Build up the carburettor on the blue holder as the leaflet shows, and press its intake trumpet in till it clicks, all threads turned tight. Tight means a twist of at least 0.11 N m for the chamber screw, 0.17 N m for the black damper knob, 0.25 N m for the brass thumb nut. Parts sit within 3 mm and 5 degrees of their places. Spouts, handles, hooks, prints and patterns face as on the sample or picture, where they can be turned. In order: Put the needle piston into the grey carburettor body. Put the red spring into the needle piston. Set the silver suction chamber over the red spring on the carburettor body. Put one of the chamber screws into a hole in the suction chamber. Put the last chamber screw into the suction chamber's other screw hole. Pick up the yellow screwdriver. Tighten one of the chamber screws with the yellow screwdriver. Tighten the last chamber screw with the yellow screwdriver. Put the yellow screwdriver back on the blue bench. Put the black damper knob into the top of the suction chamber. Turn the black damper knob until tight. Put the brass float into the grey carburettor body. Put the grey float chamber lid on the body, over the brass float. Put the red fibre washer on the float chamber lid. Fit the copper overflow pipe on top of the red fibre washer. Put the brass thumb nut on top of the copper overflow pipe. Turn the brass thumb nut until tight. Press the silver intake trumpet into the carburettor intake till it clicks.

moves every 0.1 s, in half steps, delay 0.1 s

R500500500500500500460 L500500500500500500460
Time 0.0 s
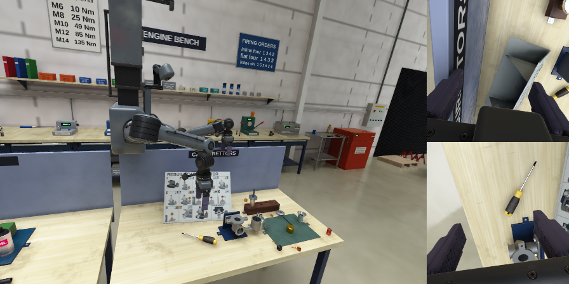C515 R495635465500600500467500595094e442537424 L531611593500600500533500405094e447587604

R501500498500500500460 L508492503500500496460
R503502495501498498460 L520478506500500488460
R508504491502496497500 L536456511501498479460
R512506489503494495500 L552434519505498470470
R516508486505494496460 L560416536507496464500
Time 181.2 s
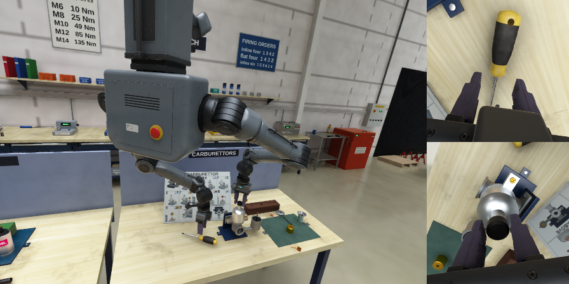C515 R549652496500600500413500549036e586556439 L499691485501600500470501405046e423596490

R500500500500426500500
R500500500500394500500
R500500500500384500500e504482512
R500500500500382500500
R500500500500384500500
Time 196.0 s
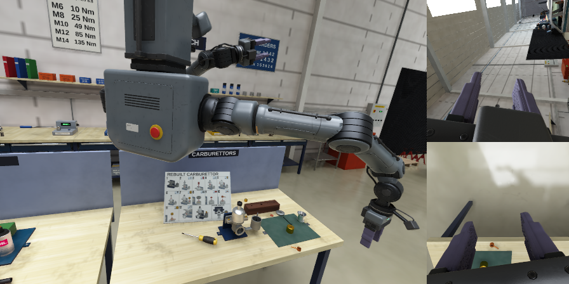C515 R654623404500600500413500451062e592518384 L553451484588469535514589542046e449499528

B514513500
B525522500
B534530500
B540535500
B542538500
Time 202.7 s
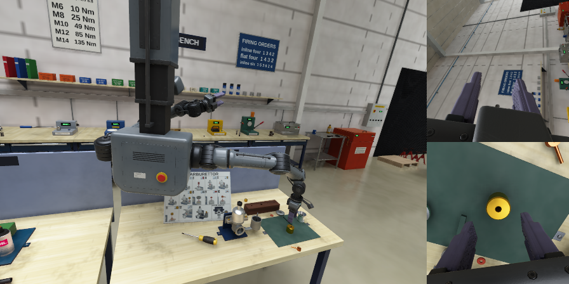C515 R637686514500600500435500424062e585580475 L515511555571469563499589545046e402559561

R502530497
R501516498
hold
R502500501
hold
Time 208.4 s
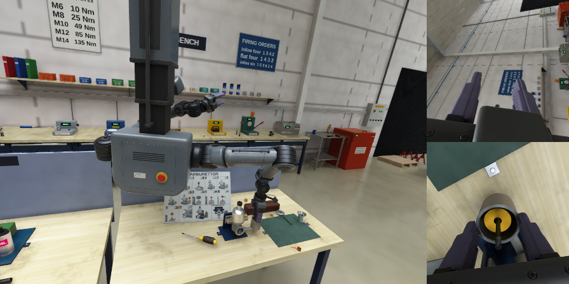C515 R580682507500600500506500400056e579563451 L515511555571469563499589545046e402559561

hold
R500486500e497502491
R500468500
R500450500
R503438502500498500524
R516448515502486501500
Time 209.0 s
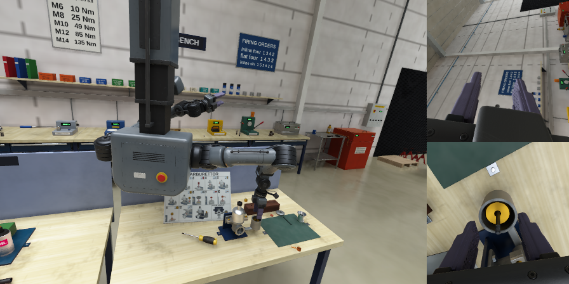C515 R580671507500600500507500400056e577560446 L515511555571469563499589545046e402559561

R534466532504472500500
R555492555510456499500
R572512570514442497500
R579524577515436495500e522532547
R582530579516434494500
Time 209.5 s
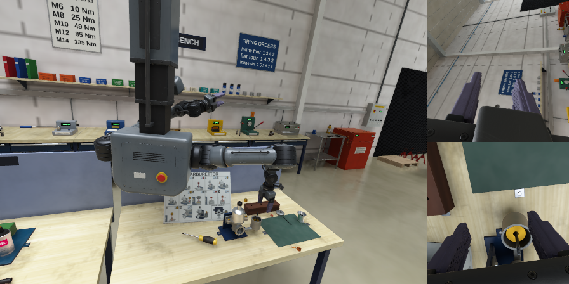C515 R596670522499600510550509414080e580563453 L515511555571469563499589545046e402559561

R584534580515434491500
R584536580515434488500
R581538581516436486500
R581538578516436486500
R582540576515436484500
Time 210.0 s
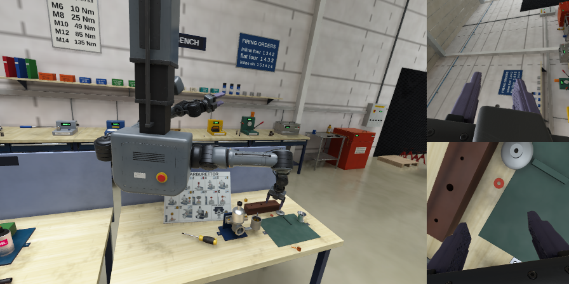C515 R619680544498597523591511461080e585575472 L515511555571469563499589545046e402559561

R580544575516440482500
R568548565514448483500
R555548555511458483500
R537542535508472488500
R518534516503486495500
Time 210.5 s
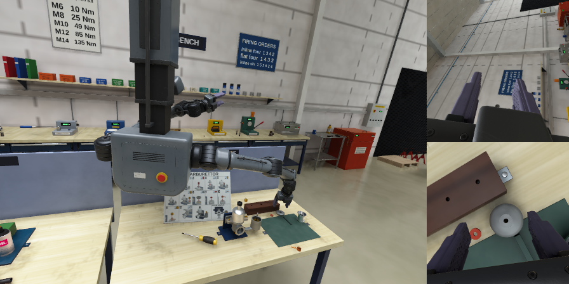C515 R636693560499594534600499506080e582593493 L515511555571469563499589545046e402559561

R508520505
hold
hold
hold
R500516500501500498500
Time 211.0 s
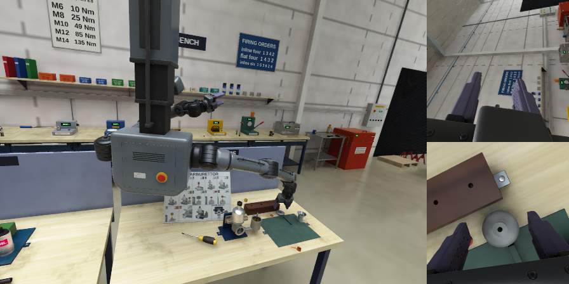C515 R637695560499594534600499507080e581596496 L515511555571469563499589545046e402559561

R501532498
R499538497503500499500
R500536500504500498476
R503524499
R500510500
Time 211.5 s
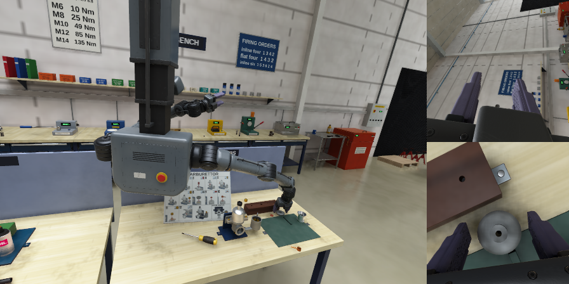C515 R637703560500593536600497507080e579601498 L515511555571469563499589545046e402559561

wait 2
R500500500
hold
R500500500500500500496
hold
R500498500
R500488500
R498474499
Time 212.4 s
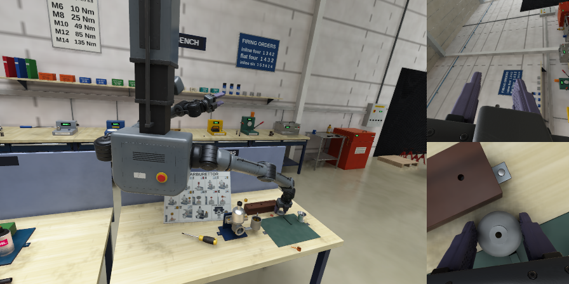C515 R637703560500593536600497507059e580601498 L514511555571469563499589545046e402559561

R490448489500494500500
R476426478497486501500
R459412460497478501500
R438410446496468502500
R425414432496462502500
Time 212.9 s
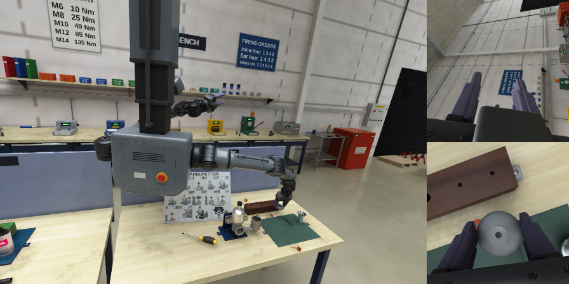C515 R628683551495594533597497523059e585581479 L515511555571469563499589545046e402559561

R420420429498458503500e495424411
R416428424497456505500
R411436421498454506500
R407446416501452506500
R405454415501450506500
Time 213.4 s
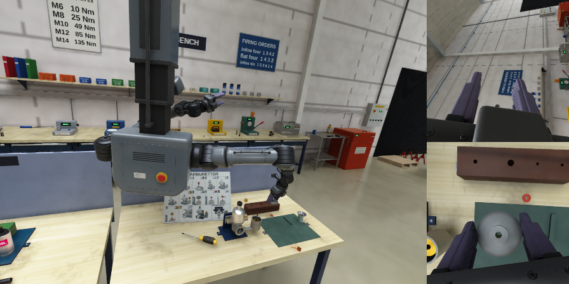C515 R604664531480594527579499561059e581561456 L515511555571469563499589545046e402559561

R403466414503450507500e469450442
R407478416505452508500
R419500426505458508500
R435518442503466507500
R457528463503478507500
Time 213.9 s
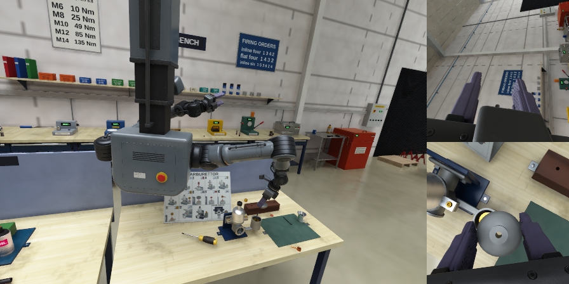C515 R580662510465592519547500588059e573550445 L515511555571469563499589545046e402559561

R476532478502488504500
R489520491
hold
hold
hold
hold
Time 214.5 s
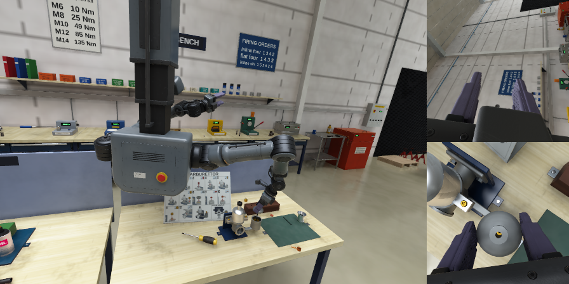C515 R577666508463591518544500590059e574551445 L515511555571469563499589545046e402559561

R503504499
R503510499
R500514500
R500516500502500501500
R500528500
R500542500
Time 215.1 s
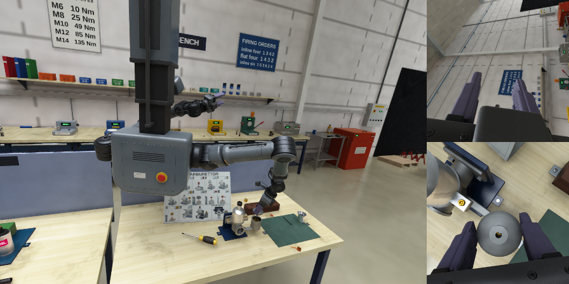C515 R578669508463591519544499590059e575553447 L515511555571469563499589545046e402559561

R500548500e515530517
R500544500e514530516
R502528501
R500512500
hold
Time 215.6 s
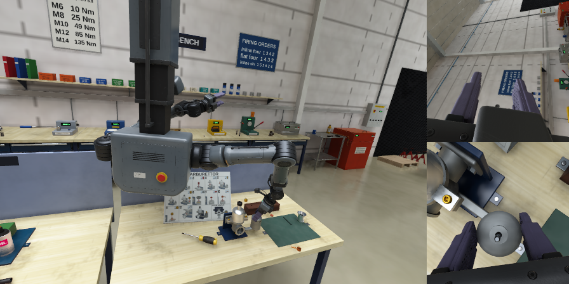C515 R578680508463591519544500590059e578559450 L515511555571469563499589545046e402559561

hold
R500502500498500499514
hold
hold
hold
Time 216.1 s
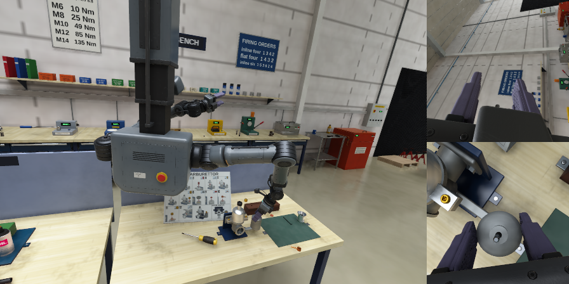C515 R578680508463591518544500590059e578559450 L515511555571469563499589545046e402559561

hold
hold
hold
hold
R500486500
R500470500
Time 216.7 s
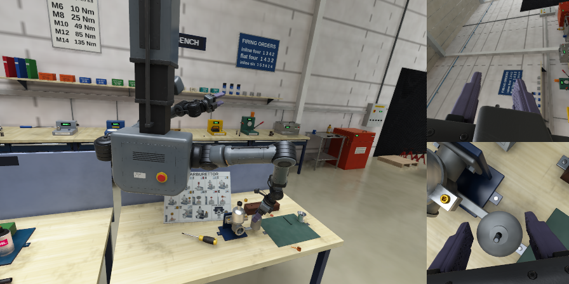C515 R578679508463591518544500590073e578558450 L515511555571469563499589545046e402559561

R501450498
R502436501499502502468
R513436513496506500500
R525446528492512495500e495490497
R541464543488520492500
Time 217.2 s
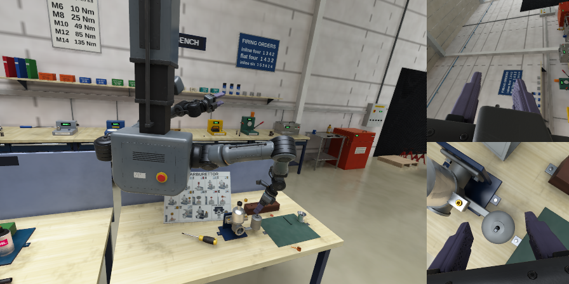C515 R581664511466592517548502587059e574552446 L515511555571469563499589545046e402559561

R554486556485526490500
R564508570482532488500
R571524579483536486500
R573538578483536486500
R571550574484536485500
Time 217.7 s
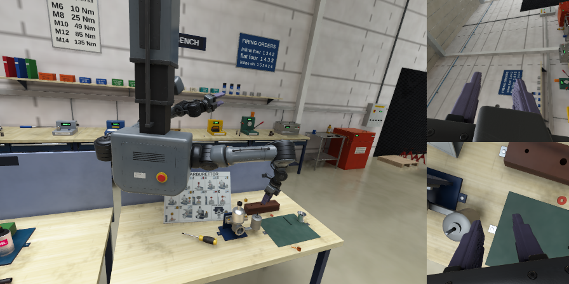C515 R599666529480597510573508568041e582563464 L515511555571469563499589545046e402559561

R568562572485536483500
R565570568488534482500
R561576563489532484500
R556580557491528485500
R542580546493522488500
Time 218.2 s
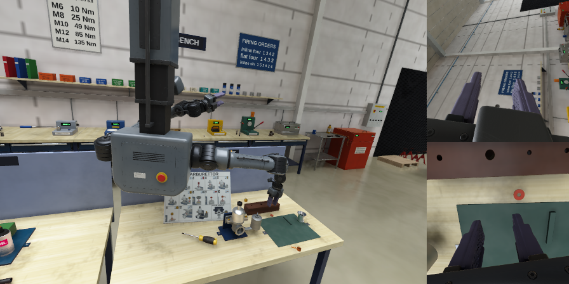C515 R616685547495600502591504541041e584589488 L515511555571469563499589545046e402559561

R530576534495516490500
R522560521498510492500
R512540510
R508520503499500497500
hold
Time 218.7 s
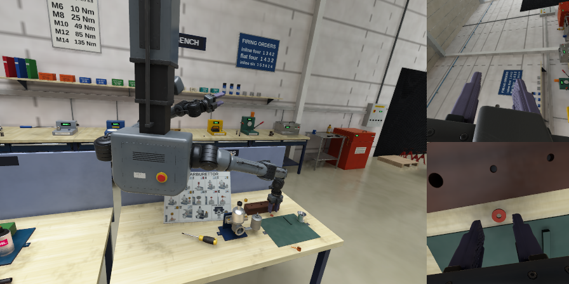C515 R621699552500600500595500533041e579600500 L515511555571469563499589545046e402559561

R502500501
hold
hold
hold
R500514500
R500526500
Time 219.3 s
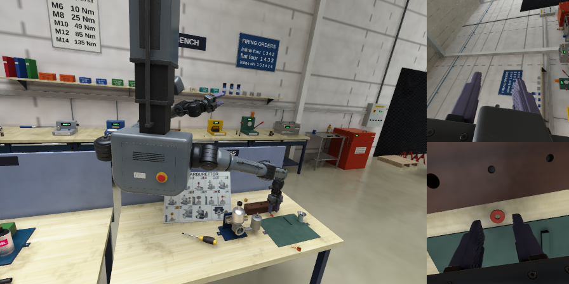C515 R621700552500600500594500533041e579601501 L515511555571469563499589545046e402559561

R497532501
R500530500
R500520500
R500510500
hold
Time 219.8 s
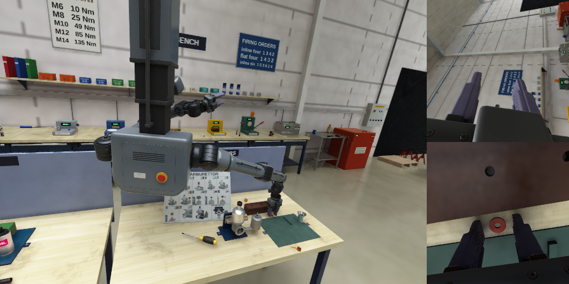C515 R621707552500600500594500533041e577605504 L515511555571469563499589545046e402559561

hold
R500500500500500500478
hold
hold
hold
hold
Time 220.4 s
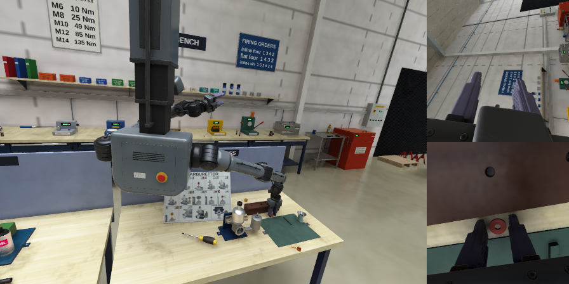C515 R621707552500600500594500533022e577605504 L515511555571469563499589545046e402559561

hold
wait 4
R500488500
R499474497500502500500
R491456487500510500500
R477440473500522500500
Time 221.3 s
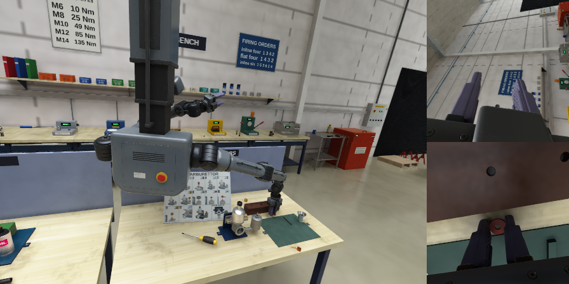C515 R621703552500600500595500531022e579601499 L515511555571469563499589545046e402559561

R462434456500536500500
R450436444500546500500
R439436432499554502500
R433436426501560503500e505390425
R431440422501564503500e494396427
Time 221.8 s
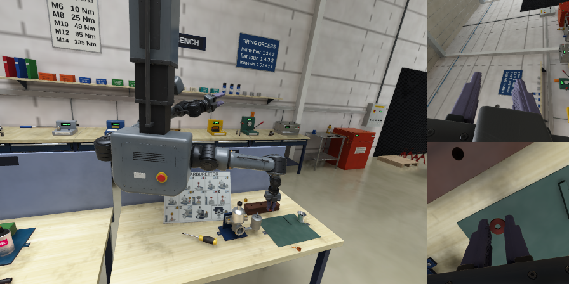C515 R608685538501600499600499491022e585575476 L515511555571469563499589545046e402559561

R430442420501566503500e484404428
R429444418499566502500e478416424
R430446420500566500500
R434456424502562501500
R440470430501556503500
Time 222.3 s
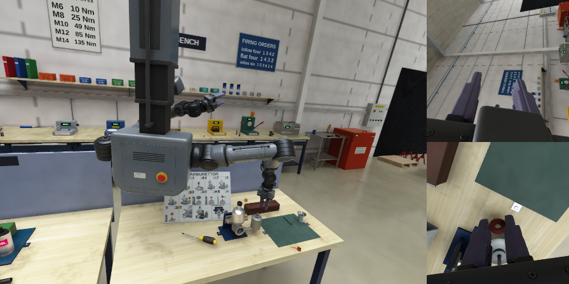C515 R588669516501600500576499435022e578553456 L515511555571469563499589545046e402559561

R458492451499540502500
R474512474499524502500
R488514490499512502500
hold
hold
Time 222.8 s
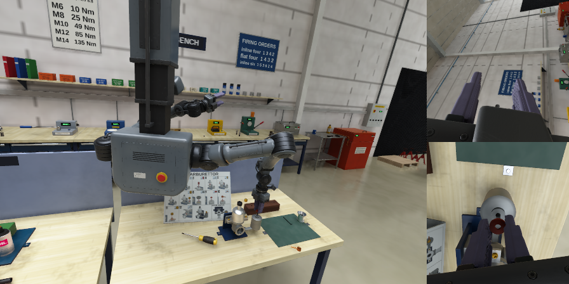C515 R580669507500600500556500417022e576550452 L515511555571469563499589545046e402559561

hold
hold
R500506500
R501512498
R501514498502500501500
R500516500
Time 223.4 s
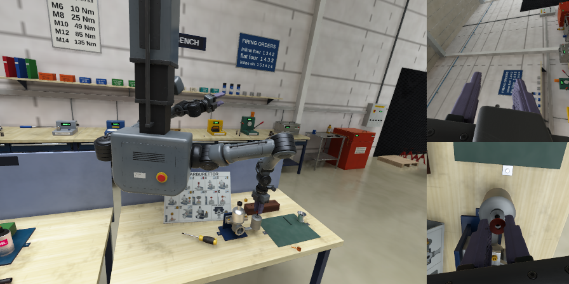C515 R580671507500600500556500417022e576550452 L515511555571469563499589545046e402559561

R499526502
R499534502
R500526500
R501512498
hold
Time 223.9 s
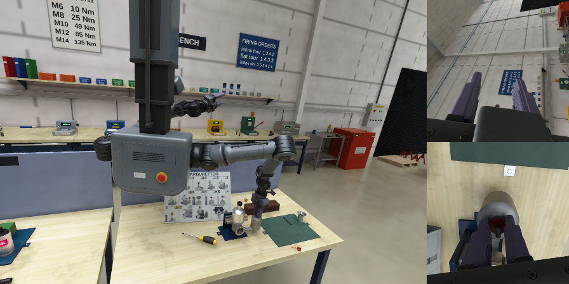C515 R580677507499600500556501417022e578553455 L515511555571469563499589545046e402559561

hold
hold
R500500500500500500514
hold
hold
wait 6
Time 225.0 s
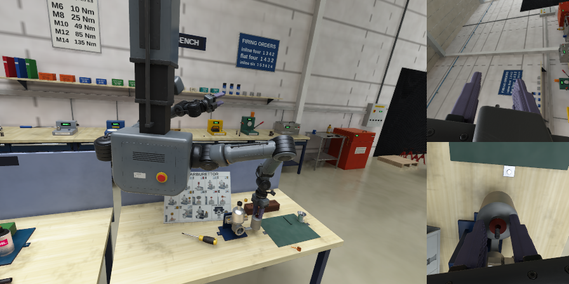C515 R580677507499600500556500417036e578553455 L515511555571469563499589545046e402559561

hold
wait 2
R500490500
R500480500
R500470500
R502464501500502500505
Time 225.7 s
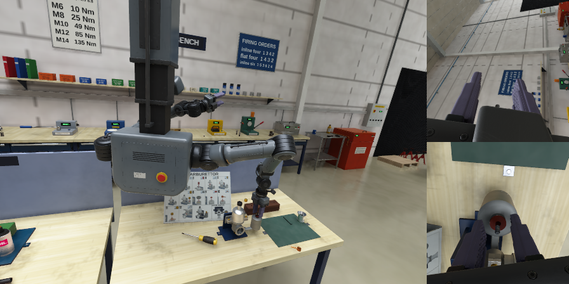C515 R580673507499600500556501417036e577551453 L515511555571469563499589545046e402559561

R513456501501510503500
R527456498501522506500e486488477
R547474494500532507500
R560498491499540509500
R580520483498548506500
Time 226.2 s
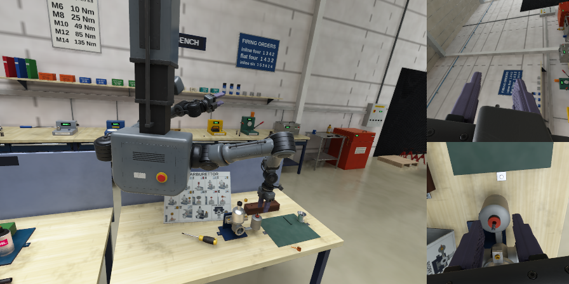C515 R590665506494600501535503406041e575549449 L515511555571469563499589545046e402559561

R594534472500552504500
R597544460499548502500
R596548455498542499500
R592550450498538496500
R591552444497534493500
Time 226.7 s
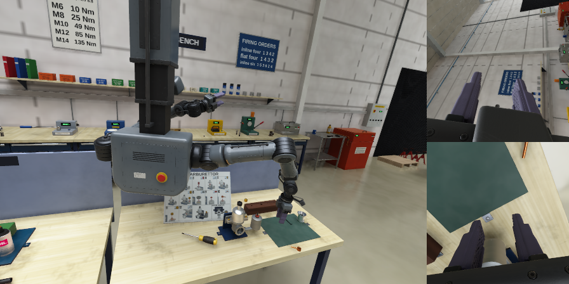C515 R616677494494600503491502400041e579557454 L515511555571469563499589545046e402559561

R586556441497528493500
R579558444497524493500
R566562450497520493500
R550562459496514495500
R531552475498506496500
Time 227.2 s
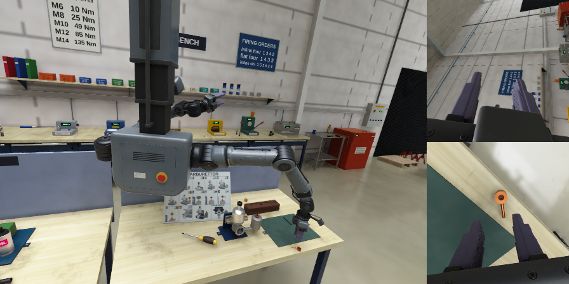C515 R636695479499600500469500405041e583570462 L515511555571469563499589545046e402559561

R514536490499502497500
R505518496
R503506499
hold
hold
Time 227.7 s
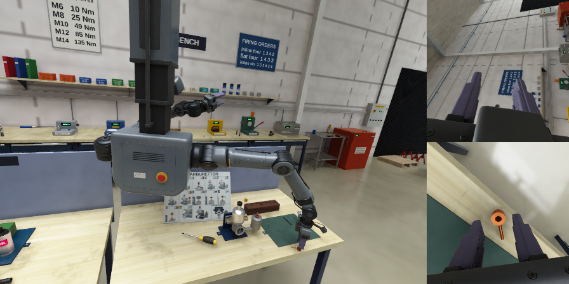C515 R638698478500600500469500405041e584574465 L515511555571469563499589545046e402559561

R498514499
R498526499500502500500
R497532501
R499530502
R500520500
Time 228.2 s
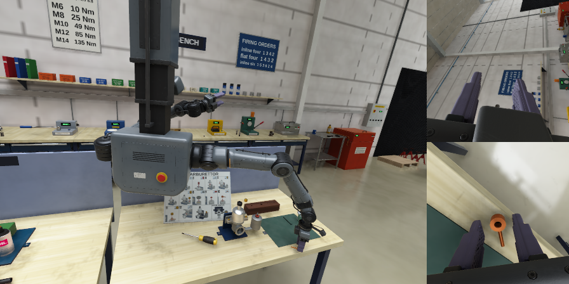C515 R637705478500600500468500405041e585578468 L515511555571469563499589545046e402559561

R501508498
R501502498
hold
hold
R499500502500500500476
hold
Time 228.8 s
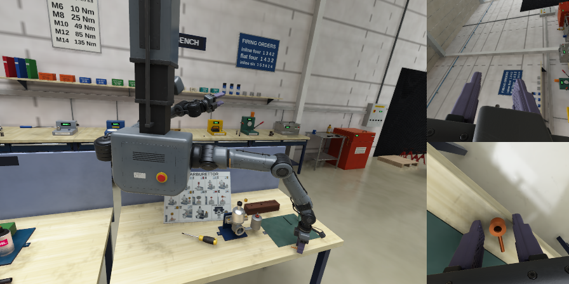C515 R637706478500600500468500405041e585579469 L515511555571469563499589545046e402559561

R500500500
hold
hold
hold
R500500500500500500494
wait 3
R500490500
R497474501500502500500
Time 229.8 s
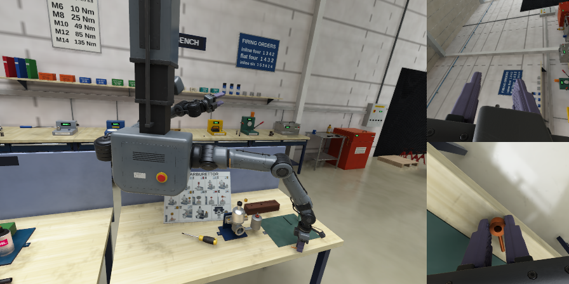C515 R637706478500600500468500405021e585578468 L515511555571469563499589545046e402559561

R490448505500516500500e494464458
R475426513500532500500
R455414521500554500500
R439412528499572502500
R433418533501582503500 L500500500
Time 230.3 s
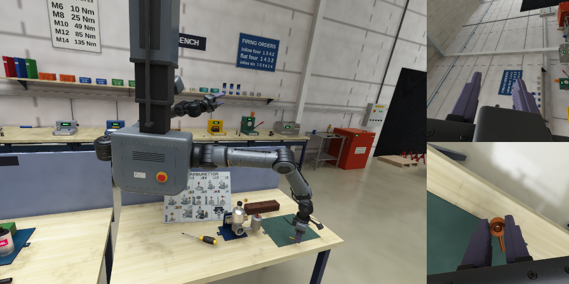C515 R630688482501600500440501420021e580565452 L515511555571469563499589545046e402559561

R432428535501584503500
R431438534499586502500
R431446534499586502500
R431454534502586501500
R431460534502586501500e486508470
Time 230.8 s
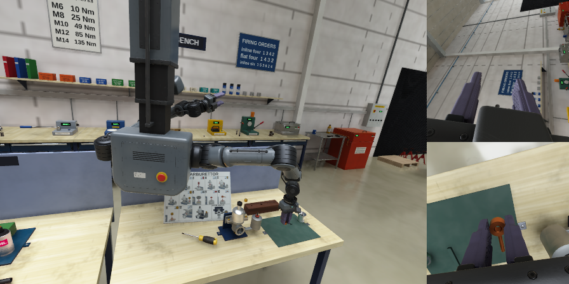C515 R611670491500600500401500488021e574560440 L515511555571469563499589545046e402559561

R431466534499586502500e492514478
R432472535499586502500e498516489
R432480535500586500500
R431488534500586500500e504504505
R431504534502584501500e508498517
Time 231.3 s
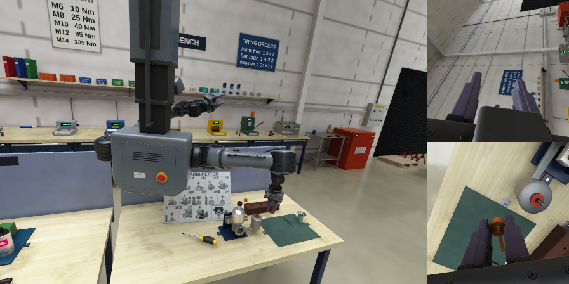C515 R592662501501600500424501565021e573563437 L515511555571469563499589545046e402559561

R437518531502578501500
R455530521499556502500
R475532513500532500500
R491520506502514501500
R497506501
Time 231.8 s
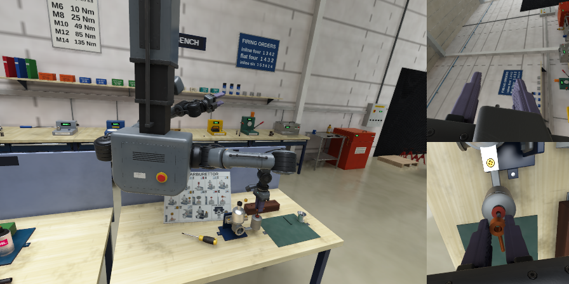C515 R580668507500600500467500594021e576565442 L515511555571469563499589545046e402559561

hold
hold
R501504498
R503510499498502499500
R502514501
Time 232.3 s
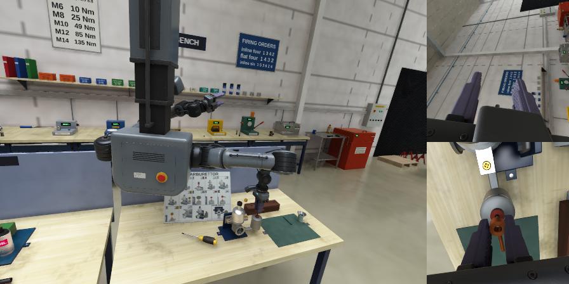C515 R580669507500600500467500595021e576565442 L515511555571469563499589545046e402559561

R500516500
R500522500
R500528500
R500520500
R500510500
